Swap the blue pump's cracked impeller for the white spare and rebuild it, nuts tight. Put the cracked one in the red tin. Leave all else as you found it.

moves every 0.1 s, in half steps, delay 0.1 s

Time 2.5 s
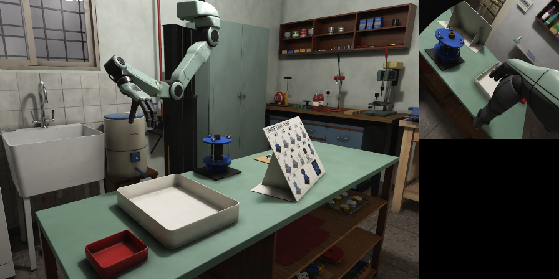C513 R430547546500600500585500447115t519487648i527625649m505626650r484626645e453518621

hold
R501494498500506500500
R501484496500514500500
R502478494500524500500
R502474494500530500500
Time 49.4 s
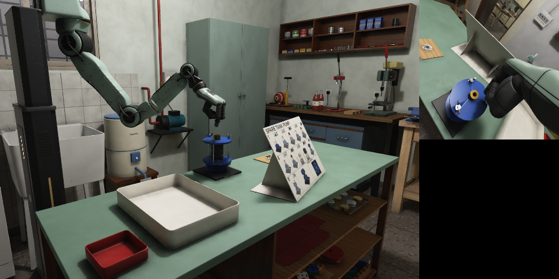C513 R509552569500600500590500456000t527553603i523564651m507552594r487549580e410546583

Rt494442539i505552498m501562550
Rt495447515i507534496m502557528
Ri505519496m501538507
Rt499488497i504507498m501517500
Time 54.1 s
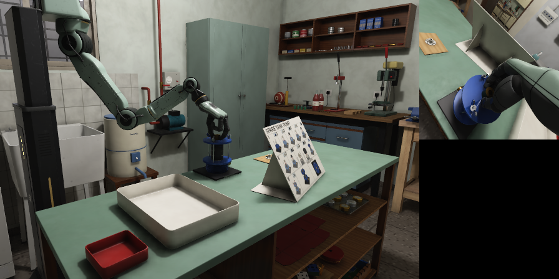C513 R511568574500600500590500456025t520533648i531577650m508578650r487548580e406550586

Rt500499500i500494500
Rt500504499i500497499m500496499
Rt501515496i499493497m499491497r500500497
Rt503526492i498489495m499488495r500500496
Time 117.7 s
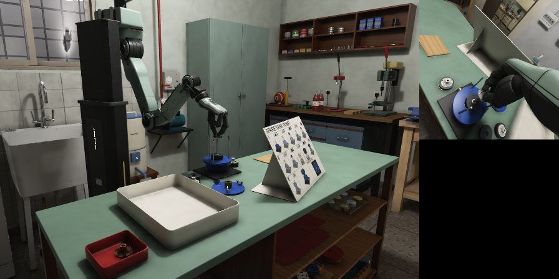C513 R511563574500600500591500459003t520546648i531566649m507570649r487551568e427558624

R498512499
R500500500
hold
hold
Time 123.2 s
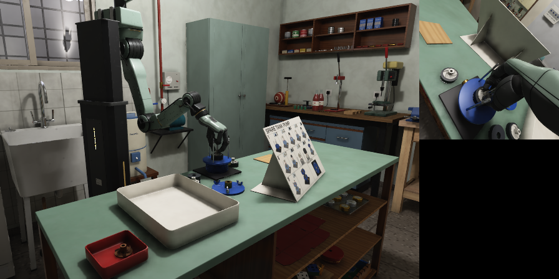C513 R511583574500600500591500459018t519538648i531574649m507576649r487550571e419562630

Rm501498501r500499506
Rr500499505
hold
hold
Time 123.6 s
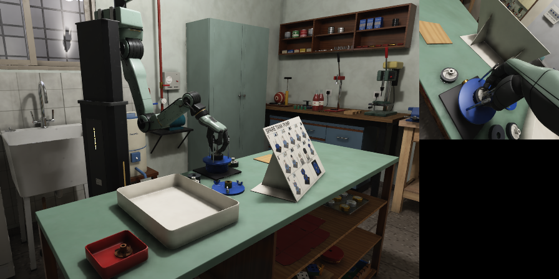C513 R511583574500600500591500459019t519537649i531575650m508575650r487549579e419562630

R500480500t500497500i500503501m500503500
R500458500t500493500i500506501m500507500
R500430500t500490500i500509500m500510500
R500408500t500489500i500510500m500510500
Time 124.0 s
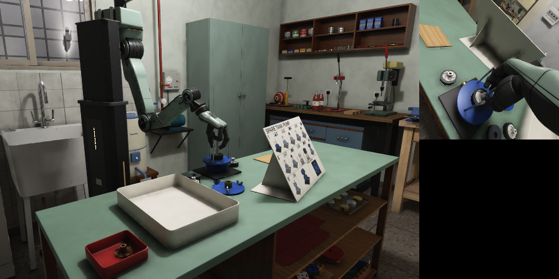C513 R511579574500600500591500459025t519534649i531578650m508578650r487549579e421561629

R496400494t500489500i500511500m500510500
R493408485t500489500i500511500m500510500
R481428464502504501500t501489500i500511500m500511500
R470454445502508501500t501491500i500508500m500509500
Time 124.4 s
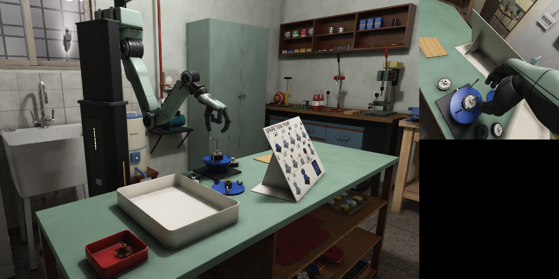C513 R510556571501600499591499459056t519519649i531594650m508594650r487549579e429557622

R464496437502510501500
R464536437500510500500
R464562439499510502500
R464572437499512502500
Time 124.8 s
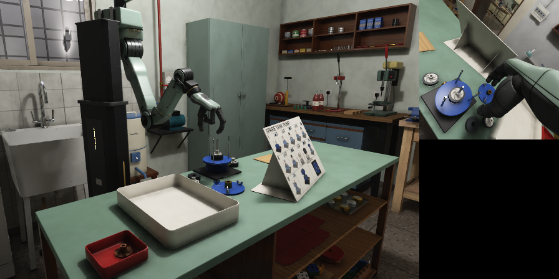C513 R502558558501600500588500452070t520512649i531600650m508601650r487549579e427555616

R465576435498514499500
R463576435498514499500
R463578436498512499500
R464576437498512499500
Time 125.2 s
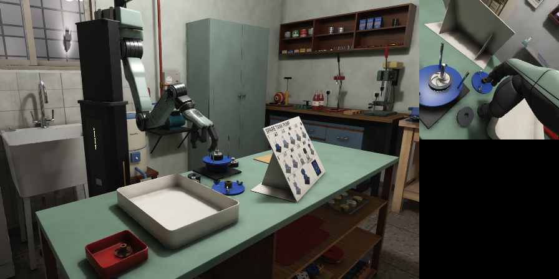C513 R495573545500600501583501445070t520512649i531600650m508601650r487549579e420558616

R465572442498512499500
R469564447498508499500
R477546462498506499500
R487528476
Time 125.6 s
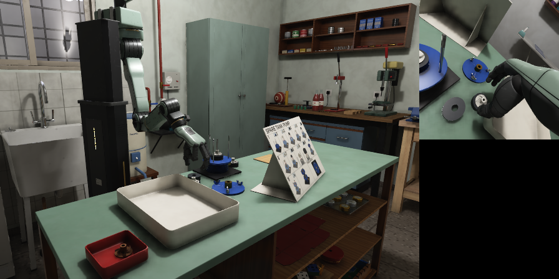C513 R487589532500600501579500438070t520512649i531600650m508601650r487549579e416558615

R495514490497502501500
hold
hold
hold
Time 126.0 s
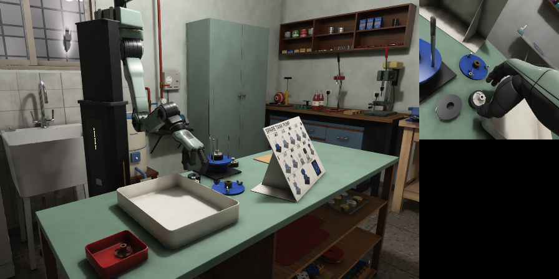C513 R486593528500600500578500437070t520512649i531600650m508601650r487549579e416558614

hold
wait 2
R497516501
R497534501
R497554501
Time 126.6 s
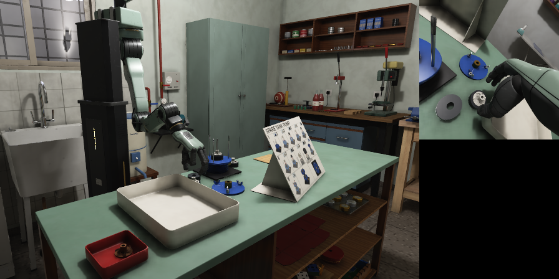C513 R485594529500600500578500437070t520512649i531600650m508601650r487549579e415558615

R500564500
R500552500
R499532502
R499514502
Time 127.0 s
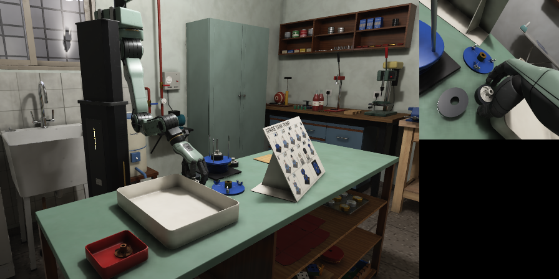C513 R485606529500600500578500437070t520512649i531600650m508601650r487549579e414559616

hold
hold
Rt500504500i500499500m500498500
Rt500507500i500496500m500495500
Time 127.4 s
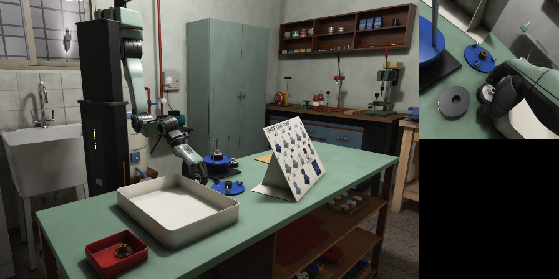C513 R485608529500600500578500437070t520512649i531600650m508601650r487549579e414559617

Rm500495500
Rt500504500i500495500m500495500
Rt500503500i500495500m500494500
Rt500503500i500494500m500494500
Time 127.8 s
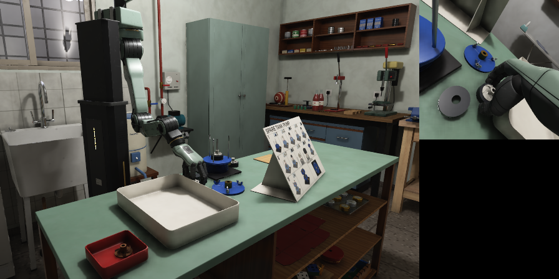C513 R485608529500600500578500437057t520518649i531595650m508594650r487549579e414559617

Rt499499500i500494500m500499500
Ri500498500
Rt500508499i499497499m500496499
Rt501517498i499494499m500492498r500500496
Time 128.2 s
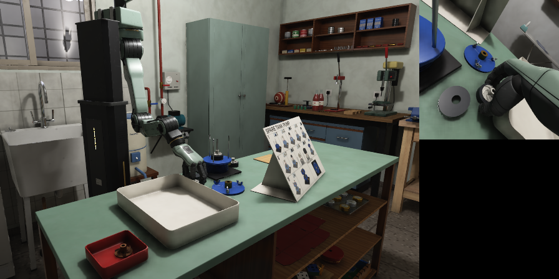C513 R485608529500600500578500437055t519517649i531591650m508592650r487549579e414559617

Rt502521496i499491498m499490497
hold
Rt501520496i499489498m500489497r500500497
Rr500500497
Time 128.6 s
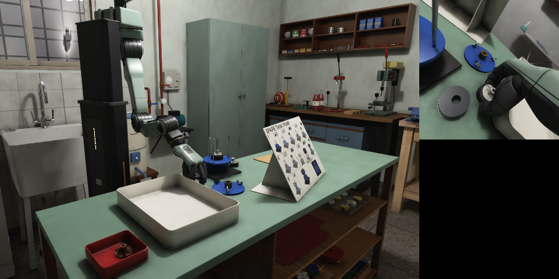C513 R485608529500600500578500437051t520520649i531590650m508591650r487549575e414559617

Rt501520497r500500497
R500496500r500501497
R500482500
R499462502r500501497
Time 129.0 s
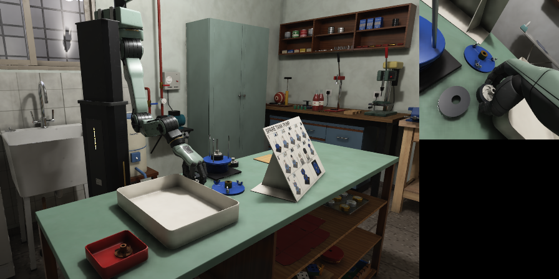C513 R485607529500600500578500437051t520520649i531590650m508591650r487550571e414559617

R506434508500498500500
R512410521500496500500r500501498
R520404534500494500500
R525408544500490500500
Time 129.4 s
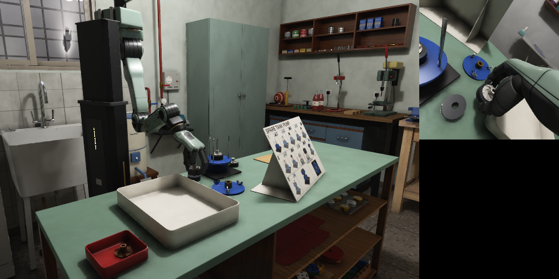C513 R487594531500600500579499438051t520520649i531590650m508591650r487550568e415559616

R530410548502488501500
R530410548502488501500
R531410551502488501500
R532414555502486501500
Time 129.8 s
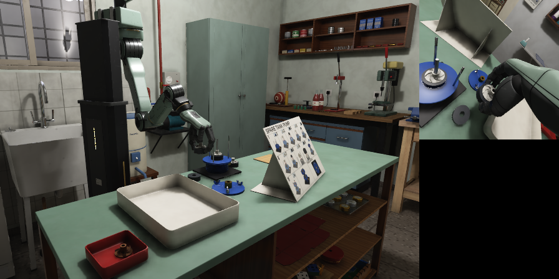C513 R493571543501600499584499445051t520520649i531590650m508591650r487551568e419558615

R537428564502486501500
R544446574502486501500
R549466585502488501500
R551486587502488501500
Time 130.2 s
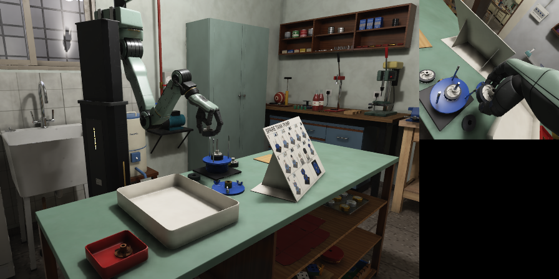C513 R502557558501600499589499454051t520520649i531590650m508591650r487551568e426555615

R544506576502490501500
R531522557
R519542532500498500500
R507558511
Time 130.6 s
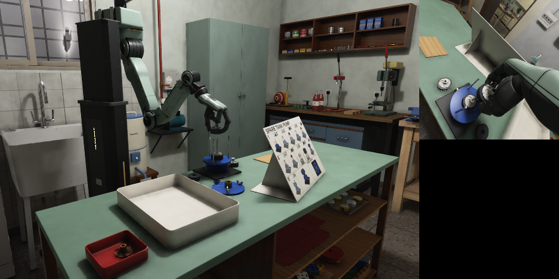C513 R510559572500600500591500459051t520520649i531590650m508591650r487551568e429556621

R499552502
R500534500
R500516500
hold
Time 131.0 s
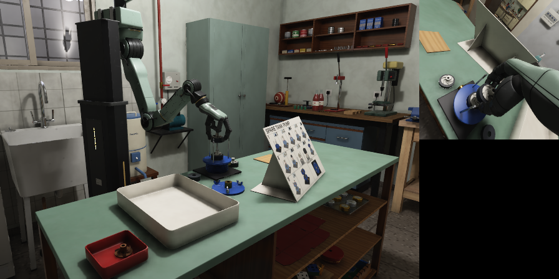C513 R511569574500600500591500459051t520520649i531590650m508591650r487551568e425559625

hold
hold
R500500500
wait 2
R500502500
R503504499
R500508500
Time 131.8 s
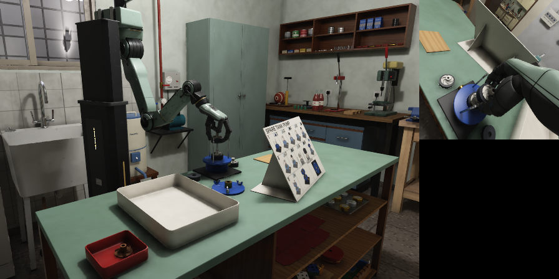C513 R511570574500600500591500459051t520520649i531590650m508591650r487551568e425559626

R500508500
R500510500
R500508500
R500506500
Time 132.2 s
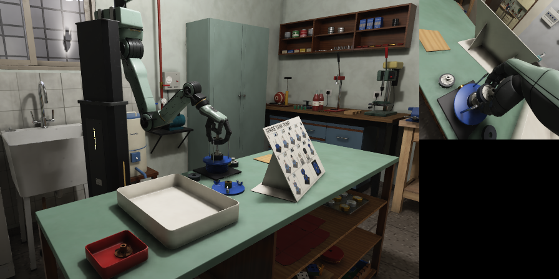C513 R512572574500600500591500459051t520520649i531590650m508591650r487551568e424560626

hold
hold
hold
hold
R500516500
